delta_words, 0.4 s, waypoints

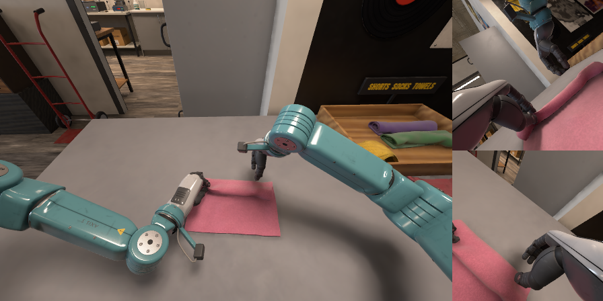R 90 398 341, -10 98 -14, 3 15 99, 30, tips 15 24 125, 21 69 126, 4 69 125. L -62 430 306, 26 74 62, -18 67 -72, 0, tips 16 -39 124, 21 -53 126, 4 -50 124. Base. Head 0 43. Camera 1285, 0 68 73, 100 0 0

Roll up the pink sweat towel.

R right 7 down 18 near 2 cw 1 close 1t500501500i500500500 L right 0t503468484i497525488m502508495
